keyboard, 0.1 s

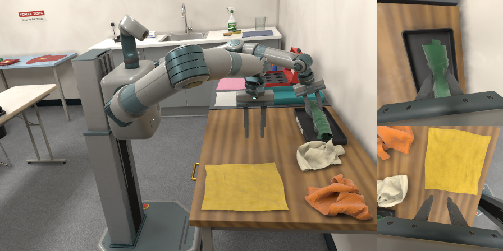R 199 540 1046, 0 100 0, -99 0 13, 45. L 551 622 1361, 31 95 -4, 94 -31 -13, 37. Base. Camera 1497, -4 42 91, 100 9 0

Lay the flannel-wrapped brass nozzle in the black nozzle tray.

L> a1 f3 j1 x9
